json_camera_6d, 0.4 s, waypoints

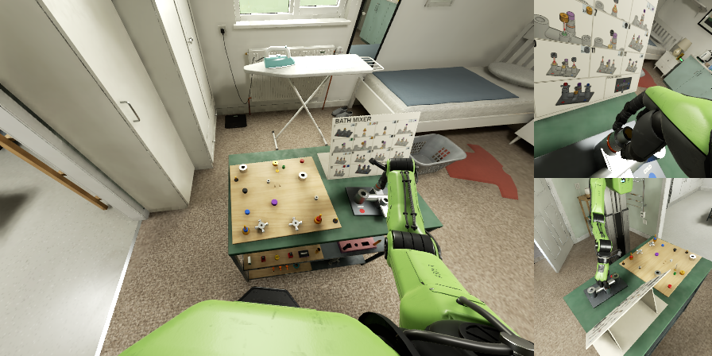R 508 24 788, 0 60 80, 78 -50 38, 5, tips 1 34 124, 27 62 126, 7 45 75, -10 40 66. Base. Camera 734, 0 -60 -80
{"arm": {"position": [0.508, 0.024, 0.788], "rotation": [-0.627, -0.622, 0.470, 0.779, -0.500, 0.378], "gripper": 0.005, "thumb": [0.001, 0.034, 0.124], "index": [0.027, 0.062, 0.126], "middle": [0.007, 0.045, 0.075], "ring": [-0.010, 0.040, 0.066]}, "base": [0.000, 0.000, 0.000]}

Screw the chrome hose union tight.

{"arm": {"position": [0.508, 0.023, 0.787], "rotation": [-0.627, -0.620, 0.472, 0.779, -0.499, 0.380], "gripper": 0.000, "thumb": [0.019, 0.047, 0.118], "index": [0.019, 0.049, 0.119], "middle": [0.007, 0.045, 0.075], "ring": [-0.010, 0.040, 0.067]}, "base": [0.000, 0.000, 0.001]}
